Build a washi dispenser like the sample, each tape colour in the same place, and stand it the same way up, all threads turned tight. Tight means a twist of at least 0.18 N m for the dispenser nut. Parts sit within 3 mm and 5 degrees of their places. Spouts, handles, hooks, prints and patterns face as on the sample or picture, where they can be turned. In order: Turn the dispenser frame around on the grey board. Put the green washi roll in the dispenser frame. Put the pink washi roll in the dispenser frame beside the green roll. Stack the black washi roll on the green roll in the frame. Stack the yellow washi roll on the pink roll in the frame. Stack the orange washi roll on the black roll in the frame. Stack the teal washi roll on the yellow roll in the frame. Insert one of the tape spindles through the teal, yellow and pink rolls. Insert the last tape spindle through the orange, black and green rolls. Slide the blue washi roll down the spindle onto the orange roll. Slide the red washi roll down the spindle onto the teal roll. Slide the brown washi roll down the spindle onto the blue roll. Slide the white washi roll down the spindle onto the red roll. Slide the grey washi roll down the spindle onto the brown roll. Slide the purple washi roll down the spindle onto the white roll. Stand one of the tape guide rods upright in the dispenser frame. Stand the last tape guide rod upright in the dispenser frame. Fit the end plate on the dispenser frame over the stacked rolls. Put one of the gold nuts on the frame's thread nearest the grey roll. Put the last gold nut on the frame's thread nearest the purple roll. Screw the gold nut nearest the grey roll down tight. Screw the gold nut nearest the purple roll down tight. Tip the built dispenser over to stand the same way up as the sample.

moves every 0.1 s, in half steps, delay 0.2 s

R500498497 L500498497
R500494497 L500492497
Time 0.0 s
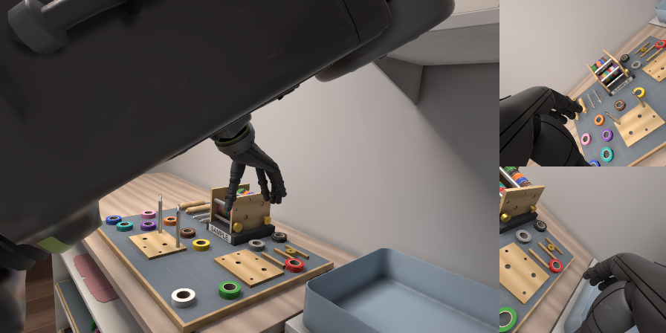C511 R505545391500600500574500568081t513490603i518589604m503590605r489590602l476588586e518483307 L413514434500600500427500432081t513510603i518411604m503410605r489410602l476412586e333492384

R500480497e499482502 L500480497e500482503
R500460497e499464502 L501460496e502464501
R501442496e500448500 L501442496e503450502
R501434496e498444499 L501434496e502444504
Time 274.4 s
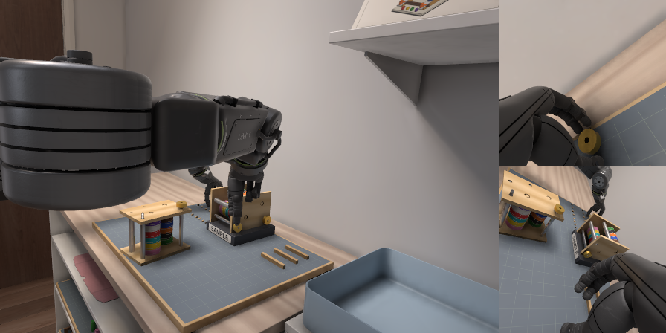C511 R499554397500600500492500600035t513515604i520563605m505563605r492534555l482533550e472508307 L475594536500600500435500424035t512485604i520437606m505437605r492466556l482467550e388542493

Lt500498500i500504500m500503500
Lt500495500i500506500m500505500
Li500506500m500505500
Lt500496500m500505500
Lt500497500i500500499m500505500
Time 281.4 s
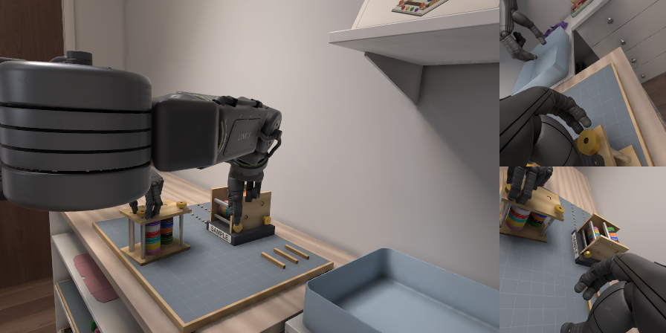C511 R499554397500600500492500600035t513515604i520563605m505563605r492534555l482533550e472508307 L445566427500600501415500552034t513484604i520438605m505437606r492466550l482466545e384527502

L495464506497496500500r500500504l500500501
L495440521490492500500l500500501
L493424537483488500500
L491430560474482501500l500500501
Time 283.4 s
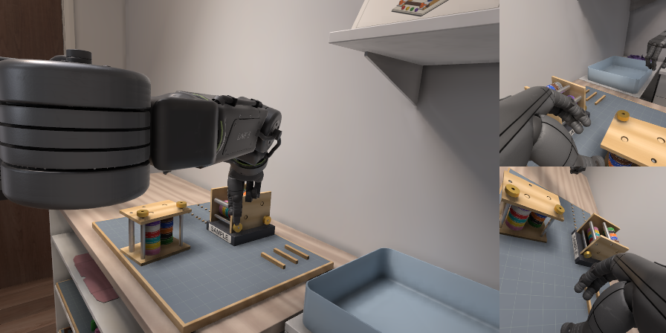C511 R499554397500600500492500600035t513515604i520563605m505563605r492534555l482533550e472508307 L440552478517569429401510486035t513485604i520437605m505437606r492466556l482467550e334531511

L487504579463474503500
L489502563469478502500
L492500546479484502500
L494500525487490501500
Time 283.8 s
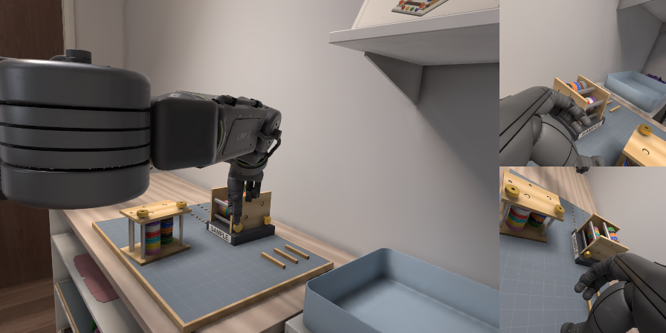C511 R499554397500600500492500600035t513515604i520563605m505563605r492534555l482533550e472508307 L438552491527553419405503470035t513485604i520437605m505437606r492466556l482467550e329533509

hold
hold
hold
hold
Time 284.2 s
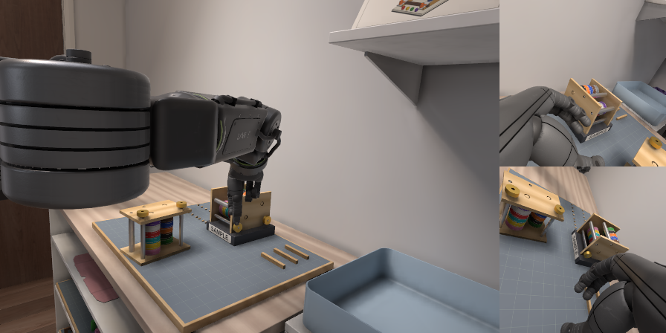C511 R499554397500600500492500600035t513515604i520563605m505563605r492534555l482533550e472508307 L438553495531547417407500465035t513485604i520437605m505437606r492466556l482467550e328533509

hold
hold
L500498497
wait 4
R498494499 L498494499e500488503
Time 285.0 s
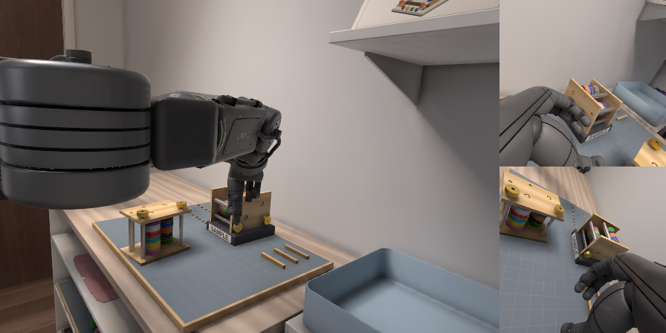C511 R499554397500600500492500600035t513515604i520563605m505563605r492534555l482533550e472508307 L438552495532547417407500464035t513485604i520437605m505437606r492466556l482467550e329533509

R498480499e503486502 L498482499e500478503
R498464499e503470502 L498464499e500464503
R498450499e503458502 L498450499e502454501
R498448499e503452502 L497448498e500450500
R498458499e503456502 L497458498e501456498
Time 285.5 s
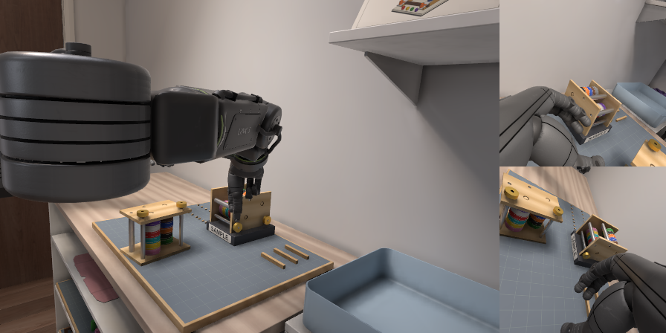C511 R499551397500600500492500600035t513515604i520563605m505563605r492534555l482533550e472505307 L438549495532547417407500464035t513485604i520437605m505437606r492466556l482467550e329529510

hold
R497488500
hold
hold
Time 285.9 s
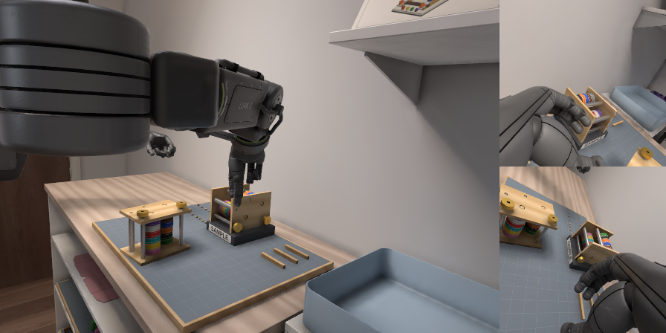C511 R499545397500600500492500600035t513515604i520563605m505563605r492534555l482533550e472499307 L438543495532547417407500464035t513485604i520437605m505437606r492466556l482467550e328523509

R498498499
hold
L497498500
B496495502
B489486506
B481473512
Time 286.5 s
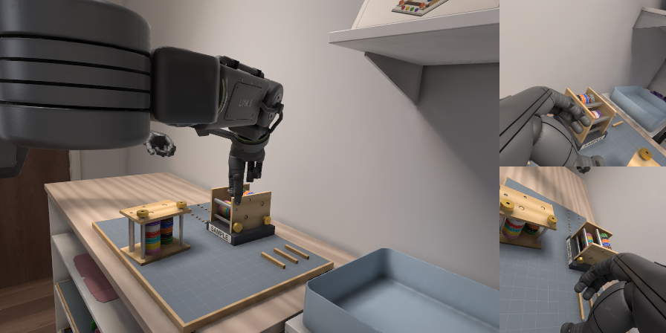C511 R499544397500600500492500600035t513515604i520563605m505563605r492534555l482533550e472499306 L438543495532547417407500464035t513485604i520437605m505437606r492466556l482467550e328523509

B473463516
L502494487 B468455519
B465451521
B465450521
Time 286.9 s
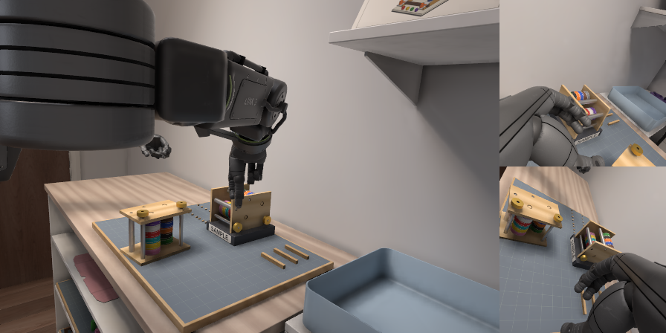C511 R500544387500600500488501599035t513515604i520563605m505563605r492534555l482533550e477499293 L435543483535546418408500461035t513485604i520437605m505437606r492466556l482467550e325523489

B466454520
B471460517
B478469514
B486480509
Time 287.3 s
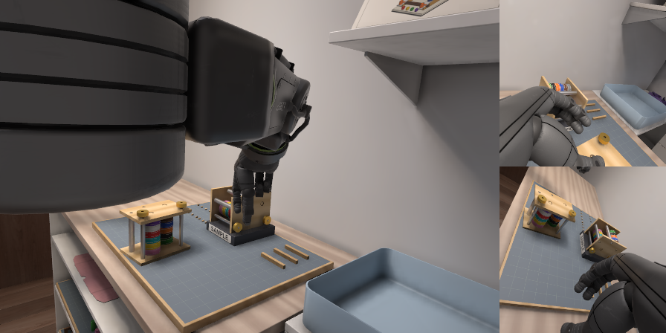C511 R503545370500600500483500598035t513515604i520563605m505563605r492534555l482533550e486499276 L433543461539547421410500456035t513485604i520437605m505437606r492466556l482467550e323523463

hold
hold
hold
hold
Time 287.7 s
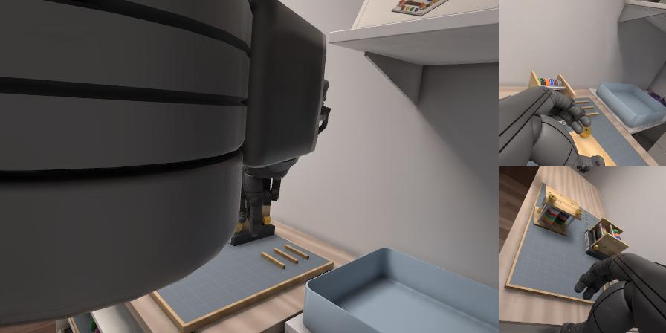C511 R505545364500600500480500598035t513515604i520563605m505563605r492534555l482533550e489499272 L432543454541547422411500454035t513485604i520437605m505437606r492466556l482467550e322523456

hold
hold
hold
hold
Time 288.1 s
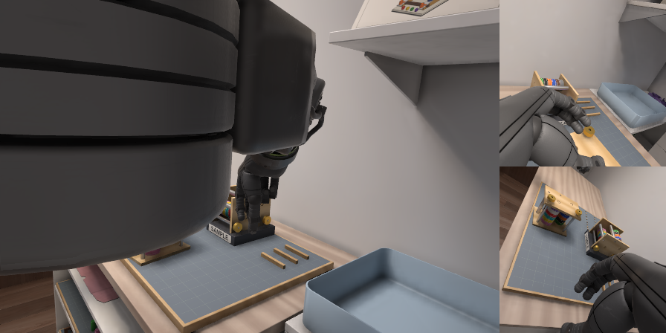C511 R504544365500600500480500598035t513515604i520563605m505563605r492534555l482533550e488499272 L432543455541547422411500454035t513485604i520437605m505437606r492466556l482467550e322523456

hold
Rt500499500i500502500
Rt500493501i499509502m500505501r500499505l501500502
Rt500484501i498515502m499514502r499502525l502497512
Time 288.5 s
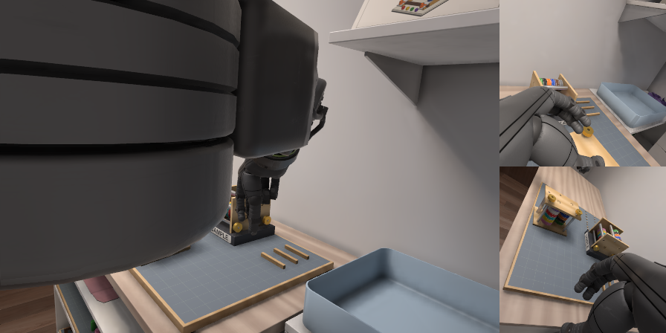C511 R504545365500600500480500598035t513515604i520563605m505563605r492534555l482533550e489499272 L432543455541547422411500454035t513485604i520437605m505437606r492466556l482467550e322523456

Rt500478499i498521499m498522501r497526544l499510534
Rt500481498i498516497m498521499r498553539l494538538
Ri499510497r499553520l493553522
Rr500531503l495541503
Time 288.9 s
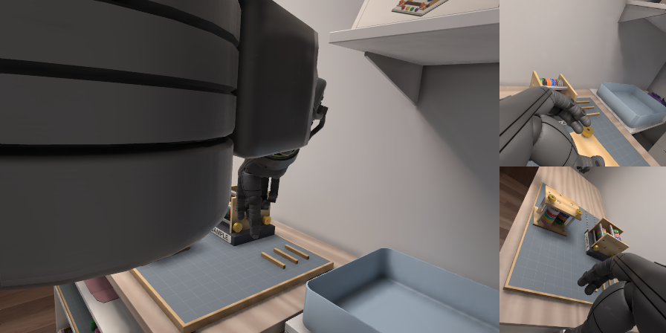C511 R504544365500600500480500598072t513497605i518583606m504581607r490545592l483534576e489499272 L432543455541547422411500454035t513485604i520437605m505437606r492466556l482467550e322523456

Rr500512498l499523494
Rr500504499
Rt500504501i500497501m500499500r500500499l500498501 Lt500499500m500502499
R494498508500502500500t500511501i500489501m500493500r500493500l501492504 L500508500t500495500i500504500m500506499
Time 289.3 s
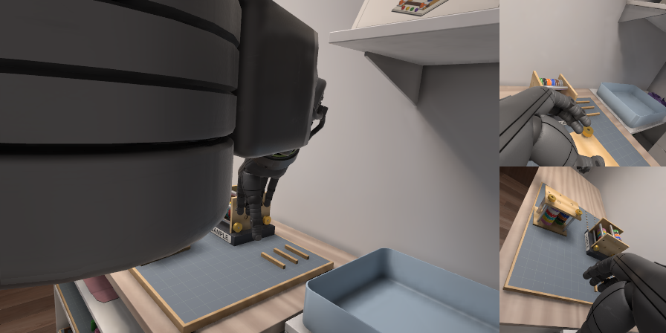C511 R504544365500600500480500598081t513489603i518589604m503589605r489589602l476585587e489499272 L432543455541547422411500454035t513485604i520437605m505437606r492466556l482467550e322523456

R488498521500506500500t500516501i500484501m500488500r500487500 L503522502
R474498546500512500500t500513500i500487500m500488500r500487500l500493503 L505548504t500495500m500505500
R459500574500518500500t500512500i500488500m500488500r500488500l500490502 L502576504t500496500i500504500m500504500
R446500599500524500500t500511500i500489500m500488500r500488500l500489501 L499582502t500496500m500504500
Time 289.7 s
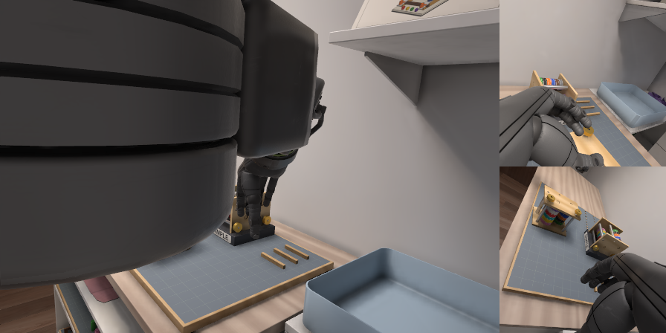C511 R504544366500600500482500598063t513502605i518576605m503580605r490580602l477579590e490500274 L433545455541547422411500454026t513480604i520441605m505442605r492466556l482467550e323525456

R438500616501530498500t500506500i500495500m500488500r500490500l500495500 L498572499t500496500i500504500m500504500
R433498622503532500500t500505500i500496500m500495500r500495500l500496500 L498546499t500496500i500504500m500504500
R434496625503534500500t500499500i500500501r500497500l500497500 L498524499t500496500i500504500m500504500
R433496627503532500500t500504500i500497500m500500499e542520639 Lt500496500i500504500m500504500
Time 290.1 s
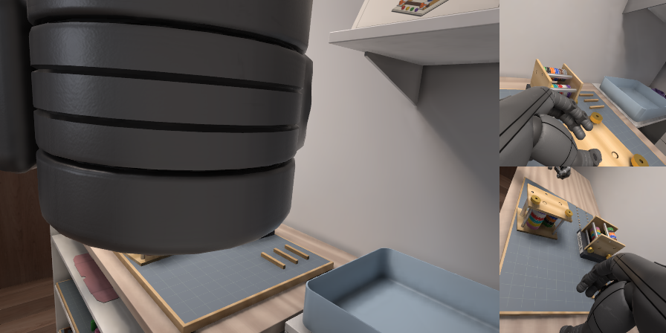C511 R496545382500600499495501600040t513513604i518565605m503566605r490566602l477569592e498503287 L433557455541546422411500454017t513476605i520445605m505447605r492466556l482467550e324530454

R433496627503532500500t500502500i500499500m500497500e533512652 Lt499496500i500504500m500504500
R432498628503532500500t500504499i500497499m500498500 Lt499495500i500504500m500505500
R433498627501534498500t500499500i500501500 Lt500495500i500504500m500505500
R433500627501534498500t500499500i500501500m500499500e495508667 Lt500495500i500504500m500505500
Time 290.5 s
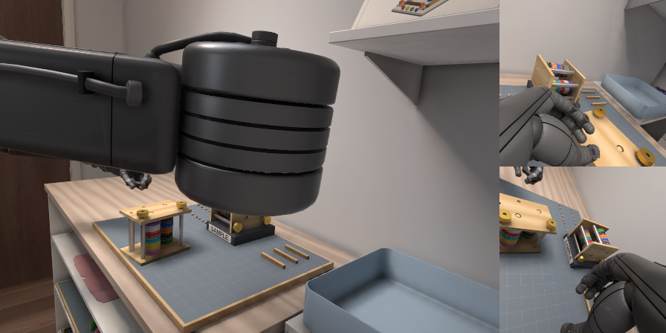C511 R486545402500600499513501599035t513516605i518563605m503564605r490564602l477565592e504505310 L433559455541547422411500454008t513471605i520450605m505452605r492466556l482467550e325531454

R431504625501534498500i500501500e484486661 Lt500495500i500504500m500504500
R433516622503532500500e471462659 Lt500496500i500504500
R436534619503532500500e461460649 Li500504500m500501500
R442552611501530498500e451482640 Lt500494498i499502499m499503498r500500499
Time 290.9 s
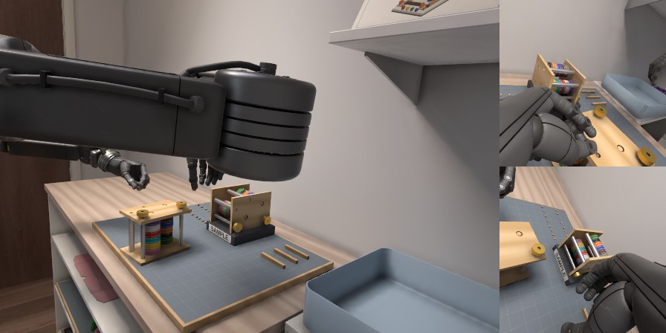C511 R476545422500600499531501595035t513516604i518563605m503563605r490564602l477565592e502504336 L433559455541547422411500454000t513466605i520454605m506457605r492466556l482467550e325530454

R446566604501528498500e443512627 L500498497t501490496i499504498m499505497r500500497l501500498
R455566586501522498500e445528603 Lt500493498i499502499m500503499
R465556566501518498500e451528581 Lt500495498
R479538539 Li500501500r500500498l500500498e503498502
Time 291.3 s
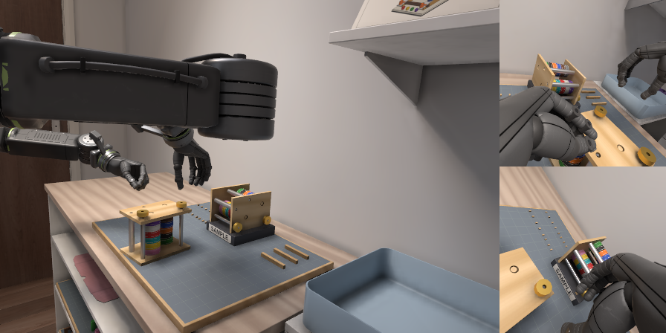C511 R466553441500600499546501589035t513515604i518563605m503563605r490564602l477565592e494503356 L433559456541547422411500454000t513463604i520457605m505458605r492466554l482467549e325531454

R489520519
hold
Lr499499499l500499499
Li499502499
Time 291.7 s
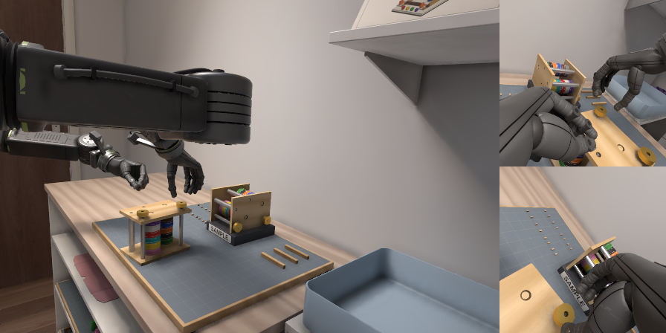C511 R463559448500600499551500586035t513515604i518563605m503563605r490564602l477565592e490505363 L433559456541546422411500454000t513464604i520456605m506458606r492466552l482467547e324530454

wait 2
Lt500495499
R504498495 L501498496
hold
R504498495
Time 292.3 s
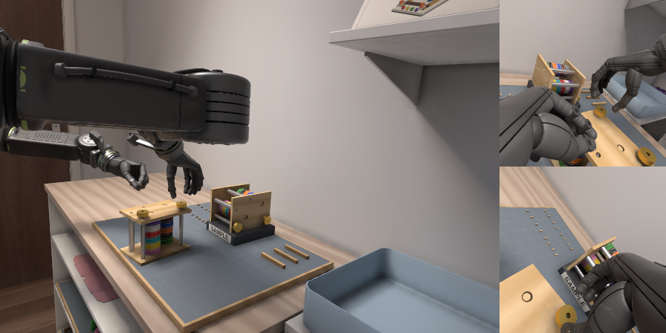C511 R463560448500600500551500586035t513515604i518563605m503563605r490564602l477565592e490505363 L433559455541547422411500454000t513464605i520456605m506458606r491465551l482466546e325530454

hold
Lt500496499r500500501l500501501
Lt500496498m499502499
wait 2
Lt500495498m500503498
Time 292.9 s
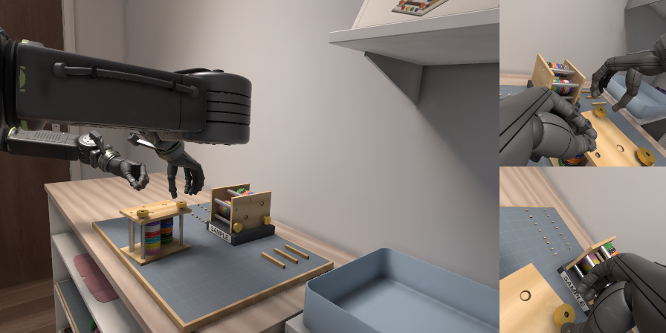C511 R463559448500600500551500586035t513515604i518563605m503563605r490564602l477565592e491505362 L433559455541547422411500454000t513464605i520456605m505458606r491465552l482467547e325530454

R500502497 Lt500495499
R501506496 Lr500500499
R501514496 L504500495l501499499
R501522496 L506502492
R498526496502502501500 L513506485
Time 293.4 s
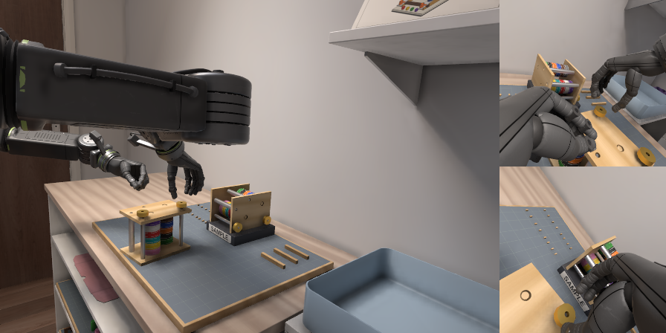C511 R463560447500600500551500586035t513515604i518563605m503563605r490564602l477565592e491506362 L433559455541547422411500454000t513464605i520456605m505458605r491465551l482467547e325530454

R498528496 L520510480500502500500m500502499
R498524496 L523514475
R501516496 L527516473t501496498
R501508496 L527516473m499502499
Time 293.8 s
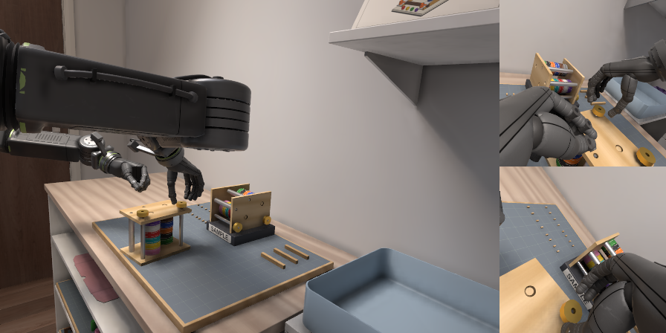C511 R463564447500600500552500586035t513515604i518563605m503563605r490564602l477565592e490509362 L435560453541547421411500454000t513464605i520456605m505458605r491465551l482466546e327532454

L527516473
L523516475
R500500497 L519514481
L512514487
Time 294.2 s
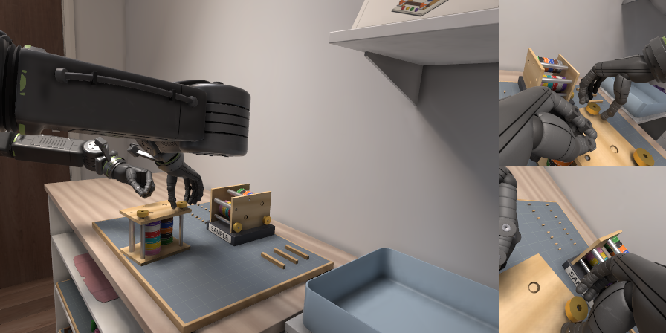C511 R463566447500600500552500586035t513515604i518563605m503563605r490564602l477565592e490509362 L439563449540546421411500454000t513464604i520456605m505458605r491465551l482466546e330534454

L506512492t500495499m501503499
L502514494
L501512496m500503499
L500514497
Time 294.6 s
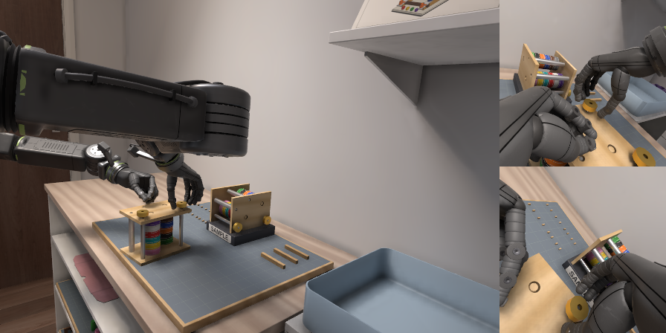C511 R463566447500600500552500586035t513515604i518563605m503563605r490564602l477565592e490509362 L441565448540546421411500454000t513464604i520456605m505458605r491465551l482466546e331535453

L500514497
L500516497t500496498m500502499
L500520497
L500520497
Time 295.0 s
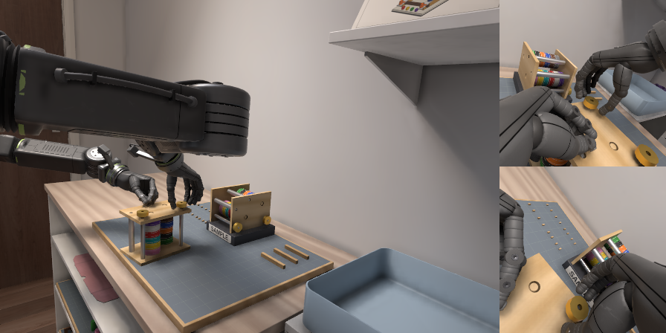C511 R463566447500600500552500586035t513515604i518563605m503563605r490564602l477565592e490509362 L441567448541546421411501454000t513464605i520456605m505458605r491465551l482466546e332536453

L500522497
hold
Lt500496498m499501500
hold
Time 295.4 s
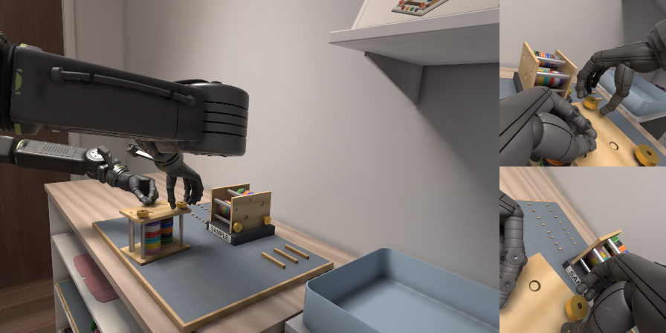C511 R463566447500600500552500586035t513515604i518563605m503563605r490564602l477565592e490509362 L441567448541546421411501454000t513464604i520456605m506459604r491465551l482466546e332537453

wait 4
R500500503
R502500504 Lt501496499
hold
hold
hold
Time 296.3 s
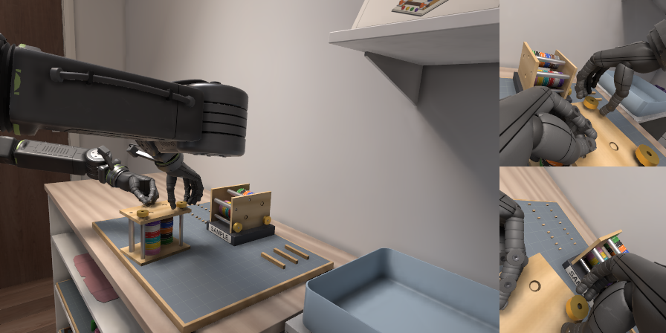C511 R463566447500600500552500586035t513515604i518563605m503563605r490564602l477565592e490509363 L442567448541546421411501454000t514464604i520456605m506459604r491465551l482466546e332537453

Rt500497500i500503500m500503500r500503500l500503500
R500502503500506500500t500495500i500505500m500506500r500505500l500505500
R500500503500518500500t500495500e491490516
R500500503499532502500e484480525
R502500501499548502500l500501500e476466537 Lm499500501
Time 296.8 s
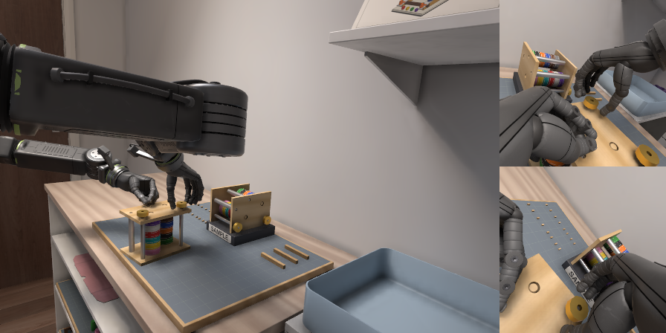C511 R463566447500600500554500584043t513512604i518567605m503568605r490568602l477570592e489509363 L442567448541546421411501454000t514464604i520456605m506459604r491465551l482466546e332537453

R502500501500560500500e465454549
R500500500500568500500e458454551
R502500501498568499500e453450555
R502498501498552499500
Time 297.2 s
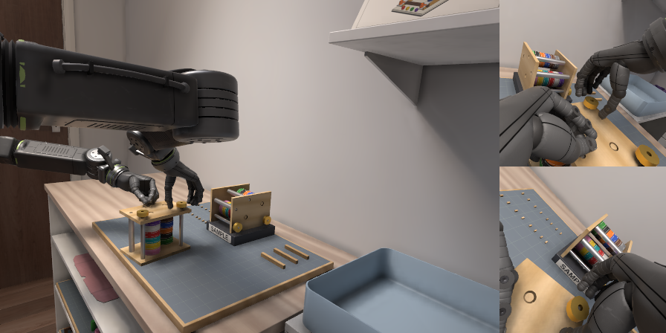C511 R463566447499600500576500565046t513510604i518568605m503569605r490569602l477571592e485503370 L442567448541546421411501454000t514464604i520456605m506459604r491465551l482466546e332537453

Re474474526 Le498506499
hold
hold
hold
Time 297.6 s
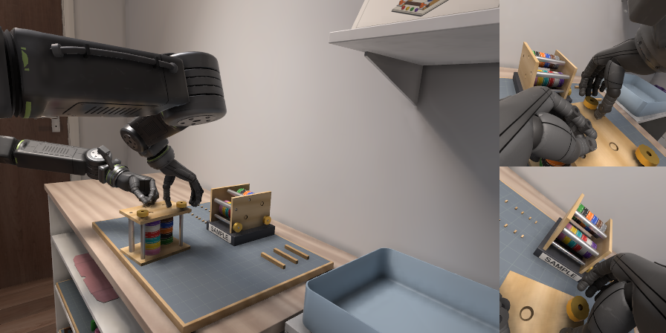C511 R463566447500600500589500546046t513510604i518568605m503569605r490569602l477571592e480499375 L442567448541546421411501454000t514464604i520456605m506459604r491465551l482466546e332537453

hold
R515500503e500490500
R527498507e497474500
R528498520e487472511 Lm499501501
R518500533e475476521
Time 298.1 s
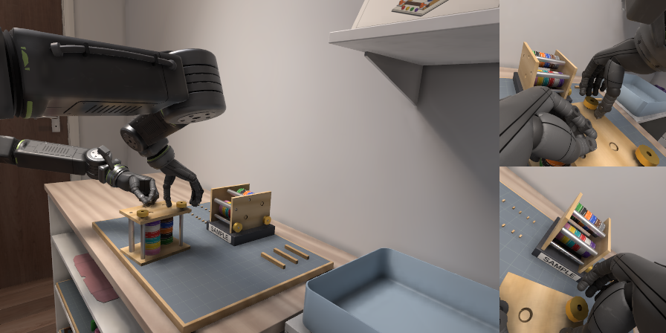C511 R464566448500600500589500546046t513510604i518568605m503569605r490569602l477571592e480497375 L442567448541546421411501454000t514464604i520456605m506459604r491465551l482466546e332537453

R516498539e475486521
R520500534e481496516
R528500526t501505500e493502507
R535500513t500508500e503504500
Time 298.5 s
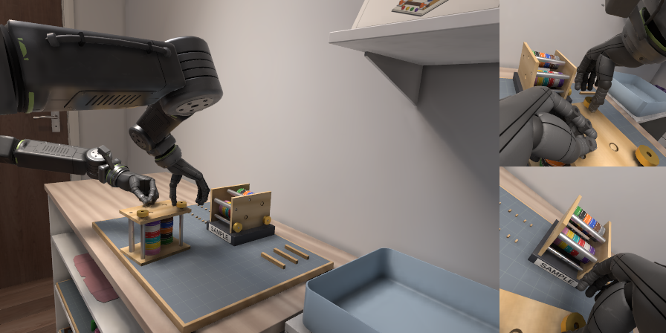C511 R467566452500600499589501546051t512505604i518568605m503569605r490569602l477571592e476494378 L442567448541546421411501454000t514464604i520456605m505459604r491465551l482466546e332537453

R536502499501500498500t499509500e513502489
R534502487t498509500e518498486
R525502476t495507500e522494479
R515500469t494503500e524490478 Lt500496498
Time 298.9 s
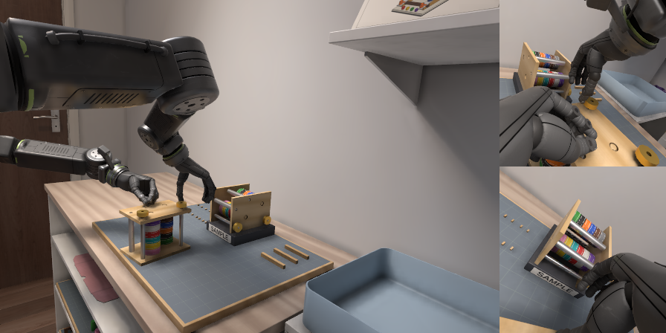C511 R471566454500600500589500546046t517510604i518568605m503569605r490569602l477571592e477494377 L442567448541546421411501454000t514464604i520456605m505459604r491465551l482466546e332537453

R499500467t497499500e520488480
R490500470t499496500
R478502479t500495500
R471502489t501493500
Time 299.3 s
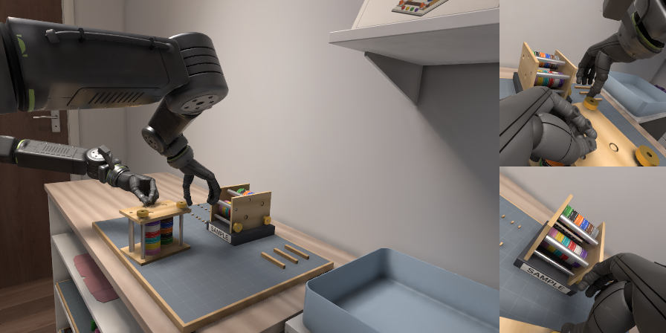C511 R473565450500600500589499546041t512515604i518568605m503569605r490569602l477571592e481493374 L442567448541546421411501454000t514464604i520456605m505460604r491465551l482466546e332537453

R466502500t502491500 Lt500495499
R466502513t503490500
R472502524t506490501
R483502534
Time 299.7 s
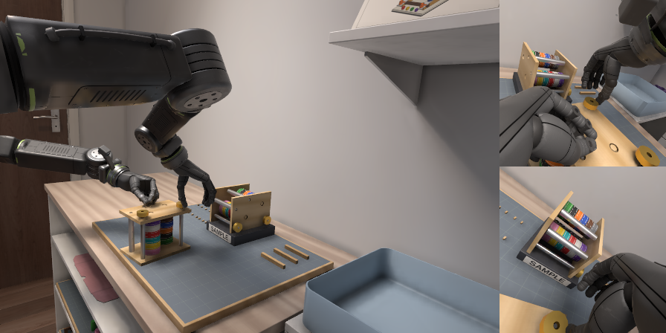C511 R470566447500600500589499546042t507514604i518568605m503569605r490569602l477571592e480492375 L442567448541546421411501454000t514464604i520456605m505460604r491465551l482466546e332537453

R499502536t509498501
R513502534t508503500
R525500523t503505500
R532500513t500506500
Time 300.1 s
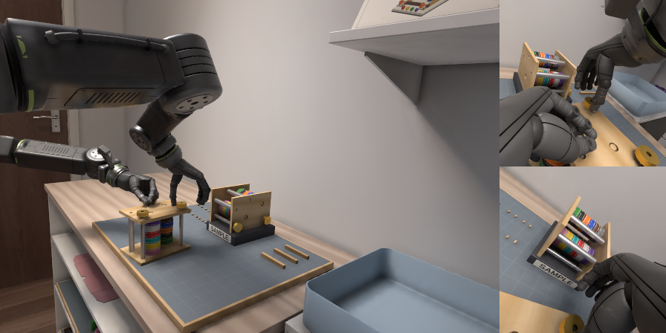C511 R467566452500600500589500546053t514503605i518568605m503569605r490569602l477571592e476494378 L442567448541546421411501454000t513464604i520456605m505459604r491465551l482466546e332537453

R533500499t497504500
R531502488t495504500
R522502476t494503500e520490482
R513502468t492502500e521488481
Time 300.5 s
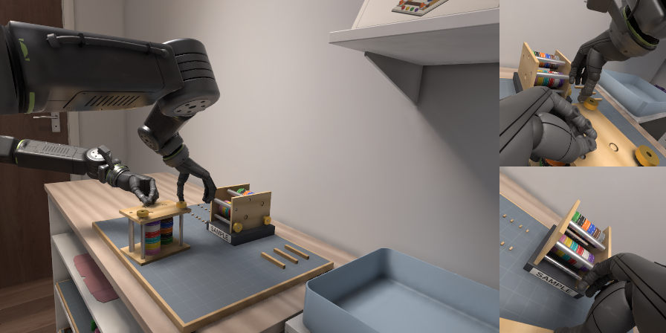C511 R472566454500600500589500546047t518509604i518568605m503569605r490569602l477571592e478495377 L442567448541546421411501454000t513464604i520456605m505459604r491465551l482466546e332537453

R500502466e519486481
R489502467t493496500e513486485
R476502478t495494500e504492495
R469502488t497492500
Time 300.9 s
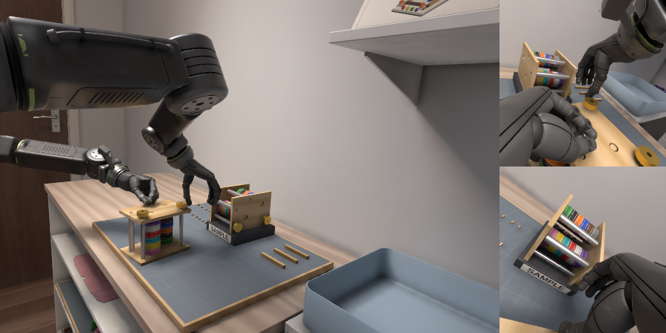C511 R474566450500600500589500546040t513516604i518568605m503569605r490569602l477571592e481493374 L442567448541546421411501454000t513464604i520456605m505460604r491465551l482466546e332537453

R467502501t499491500
R468502514t502491500
R477500525t504493500
R485500534t506495500
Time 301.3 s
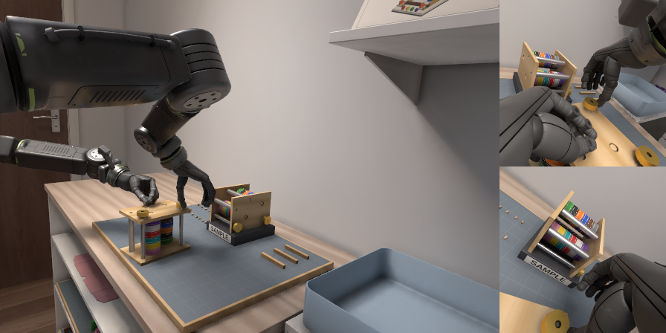C511 R469566448500600500589500546045t506511604i518568605m503569605r490569602l477571592e480493375 L442567448541546421411501454000t513464604i520456605m505460604r491465551l482466546e332537453

R500500534t508499501 Lt500496499
R511500533t509503501
R524500525t508506501 Lt500496498
R534502515t505508501
